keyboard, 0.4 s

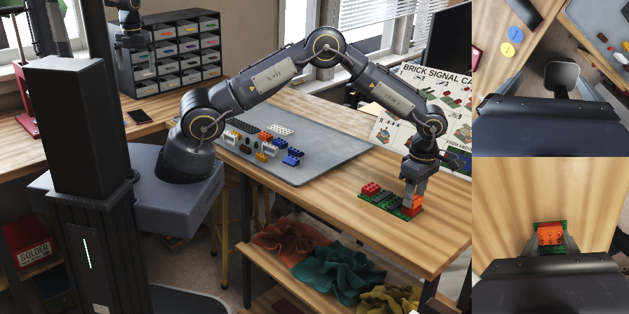R 454 651 940, -1 100 0, -78 -1 -63, 46. L -359 431 1465, 0 100 0, 96 0 -29, 110. Base. Camera 700, -1 48 88, 100 3 0

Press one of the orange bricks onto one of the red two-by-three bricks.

R> a1 f4 x10
